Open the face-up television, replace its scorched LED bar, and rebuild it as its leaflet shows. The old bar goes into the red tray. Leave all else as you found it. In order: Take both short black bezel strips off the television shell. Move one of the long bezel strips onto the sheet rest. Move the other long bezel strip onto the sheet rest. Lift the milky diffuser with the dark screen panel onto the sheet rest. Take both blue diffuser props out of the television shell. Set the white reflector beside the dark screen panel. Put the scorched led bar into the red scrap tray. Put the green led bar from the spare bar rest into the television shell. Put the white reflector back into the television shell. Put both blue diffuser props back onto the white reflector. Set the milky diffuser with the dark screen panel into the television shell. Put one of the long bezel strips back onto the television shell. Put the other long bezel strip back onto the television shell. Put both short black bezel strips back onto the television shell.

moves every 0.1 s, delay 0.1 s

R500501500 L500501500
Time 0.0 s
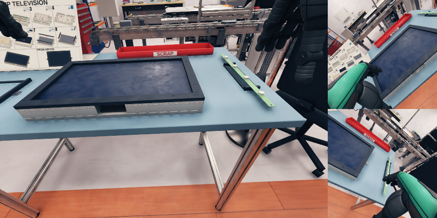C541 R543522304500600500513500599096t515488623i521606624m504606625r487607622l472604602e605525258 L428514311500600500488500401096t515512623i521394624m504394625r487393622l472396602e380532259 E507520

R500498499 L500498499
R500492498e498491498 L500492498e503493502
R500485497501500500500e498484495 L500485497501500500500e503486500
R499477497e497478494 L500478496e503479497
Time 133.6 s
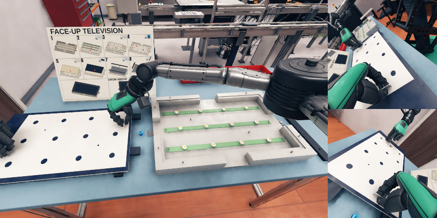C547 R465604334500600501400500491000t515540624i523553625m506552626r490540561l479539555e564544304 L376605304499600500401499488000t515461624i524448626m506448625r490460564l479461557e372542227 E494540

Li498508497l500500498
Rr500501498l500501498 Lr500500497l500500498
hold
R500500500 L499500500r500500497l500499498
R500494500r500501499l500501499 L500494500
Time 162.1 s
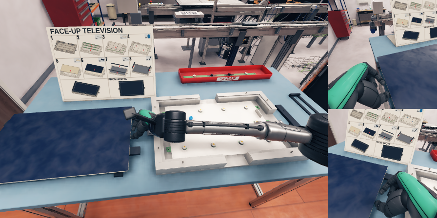C547 R475609324446584495491500600008t515531624i515562626m506544574r490540566l479539560e588567289 L353609310553585506512500401008t515470624i515437626m506456574r490460566l479461560e371539220 E494540

R495506499 L505506500
R494503499 L507503500
R494502499 L507502500
R493501499 L507501501
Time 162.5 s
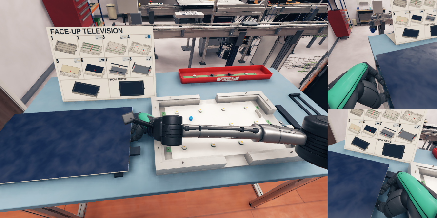C547 R474611324446584495491500600008t515531624i515562626m506544574r490540566l479539560e587568290 L354611310553585506512500401008t515470624i515437626m506456574r490460566l479461560e371539220 E494540

R493501499 L508501501
R494500498i500501500
R494500498t502500501 Lt502500501
Ri500501500 Lt503500501
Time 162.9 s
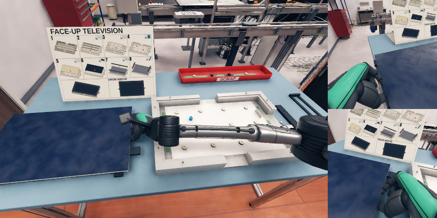C547 R472612324447585496492500600008t513530624i515563626m506544574r490540566l479539560e585569290 L355611310552585507513500401008t513470624i515436626m506456574r490460566l479461560e371539219 E494540

Rt503500501
R495499497 L507500501t504500500
R495492497t504500500 L507494501
R495483498 L507484502i500501499
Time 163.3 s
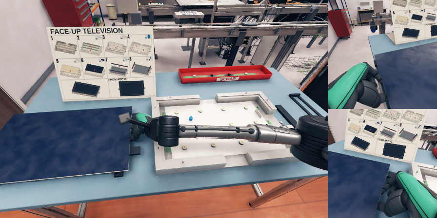C547 R472611324447585496492500600008t513531625i515564625m506544574r490540566l479539560e585568290 L355611310552585507513500401008t513469624i515436626m506456574r490460566l479461560e371538218 E494540

R496468498t505500500e499485509 L507470502t505500500
R499459497e502479509 L511461502
R514461499e516478501 L526463503i500501500
R532471501t506499500e531479490 L543472505t504499500i501500500
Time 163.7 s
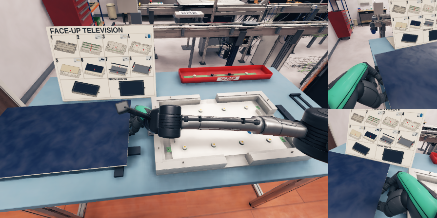C547 R474599324447584496492500600008t513531624i515564626m506544574r490540566l479539560e588562291 L357599310552585507513500401008t513469624i515437625m506456574r490460566l479461560e372534213 E494540

R545485503e542481480 L557486507t502499500m500500499r500500499l500500499
R550494504e545480473 L562494508i501500500
R552498505t506499500 L564499508
R552499504i500499500 L564500507500502499500i500501500m500500499r500500499
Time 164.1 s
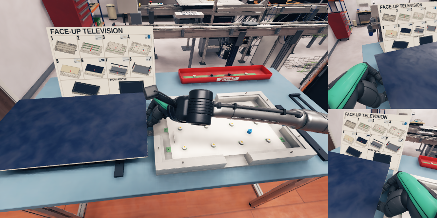C547 R494594327447584496492500600008t514531624i515564626m506544574r490540566l479539560e607554280 L377594313552585507513500401007t513468624i515436625m507456573r490460565l478461559e372531208 E494540

R552499504 L564500507
R551499504t506499500 L564500507
R551499504t506499500 L564500507500501500500
R551499504 L564500507
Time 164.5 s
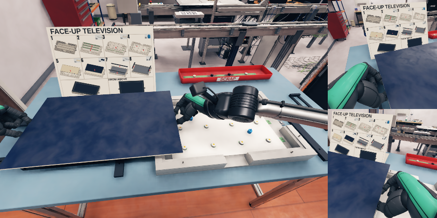C547 R517594329447584496492500600008t514530624i515563626m506544574r490540566l479539560e621546262 L400594316553585507513500401007t513468624i515435625m507456573r490460565l478461559e372530210 E494540

R551499505499499501500 L564500507
R551499505t506500501 L563500507
R551499505 L563500507
R551499505 L563499507
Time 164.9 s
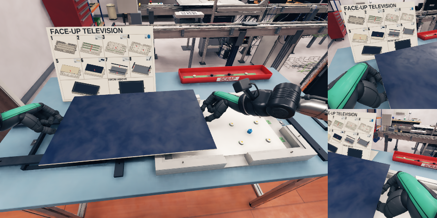C547 R540593332446584495492501600009t515530624i515563626m506544574r490540566l479539560e626538247 L424594319553584506512499401007t513468624i515435625m507456573r490460565l478461559e371535217 E494540

R551499506i500500499 L563498508
R551499506 L563498508
R551499506 L563498507e508528543
R552499505i500501500 L563498507e512528546
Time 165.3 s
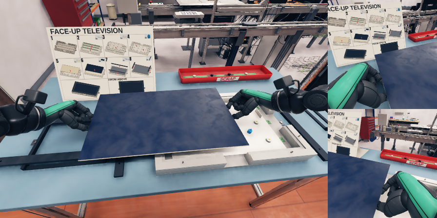C547 R564593334446584495492501600008t515530625i515562625m506544574r490540566l479539560e628533237 L447594323554584505512499401007t513468624i515435625m507456573r490460565l478461559e373546231 E494540

R552500505t504501500i500502501 L563498507e517529549
R552500506t501502500r500500499 L563499506
R551500506m500500499l500500499 L563498506
R551499506t501501500i500499500 L563497507
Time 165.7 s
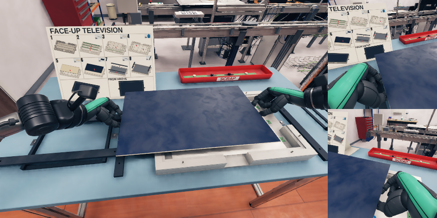C547 R587593337446584495492501600008t514532624i515564625m506544574r490540566l479539559e628532234 L471594325554584505511499401007t513468624i515436625m507456573r490460565l478461559e381558250 E494540

R551500506 L563498507
R548503506m500499499 L559501505e540519542
R530516503 L541514503e529515525
R510529501 L521526501e515513508
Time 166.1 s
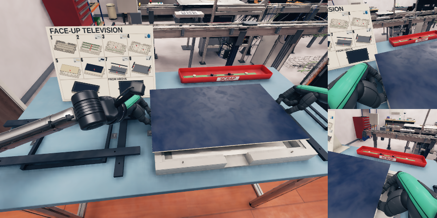C547 R610594339446584496493501600007t513532624i515564625m506544573r490540565l478539559e627534238 L493595328553584505511499401007t512468624i515436625m507456573r490460565l478461559e394566265 E494540

R496530499t502499500 L508528499
R493519499 L505519499
R493509500 L505509499
hold
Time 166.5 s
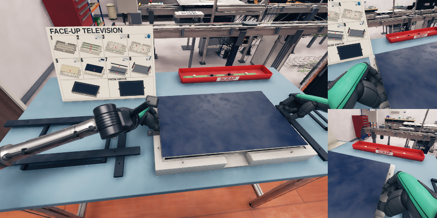C547 R612604339446584495493501600007t513531624i515564625m506543573r490540565l478539559e627536240 L495605329553584505511499401007t512468624i515436625m507456573r490460565l478461559e396570264 E494540

R494501499
hold
hold
R493501499 L504499497
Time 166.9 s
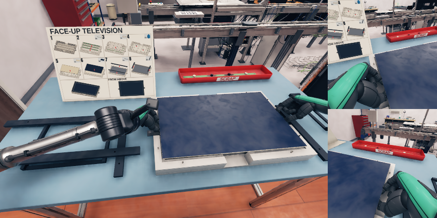C547 R612604339446584495493501600007t513531624i515564625m506543573r490540565l478539559e627536241 L495606329553584505511499401007t512468624i515436625m507456573r490460565l478461559e396570264 E494540

R492502499 L504499496
R492503499501498501500 L504500496
R493503499 L504501497501501500500
R493504499 L505502498
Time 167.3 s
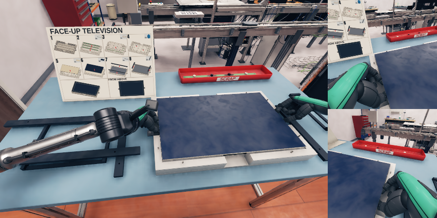C547 R611605339446584496492500600007t513531624i515564625m506543573r490540565l478539559e627536241 L495606328553584505511499401007t512468624i515436625m507456573r490460565l478461559e396570263 E494540

R493503499 L505502498
R494502498 L505501498
R494501498 L505500497
R494501497 L505499497
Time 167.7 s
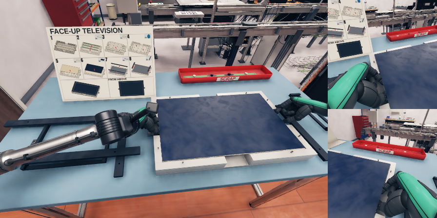C547 R611606339446584496492500600007t513531624i515564625m506543573r490540565l478539559e627537241 L495607328553585506511499401007t512468624i515436625m507456573r490460565l478461559e396571263 E494540

R494501497 L505499497
R494501497 L505499497
hold
R493501498499498500500 L505499498500501499500
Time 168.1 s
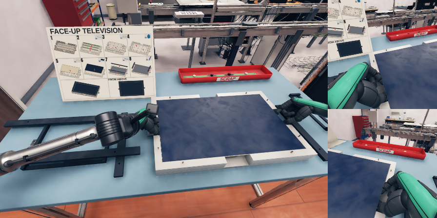C547 R611607338446584496492500600007t513531624i515564625m506543573r490540565l478539559e627536240 L495608327553585505511499401007t512468624i515436625m507456573r490460565l478461559e395571262 E494540

hold
L505500498
R493501499499498501500t502500500
L505500499
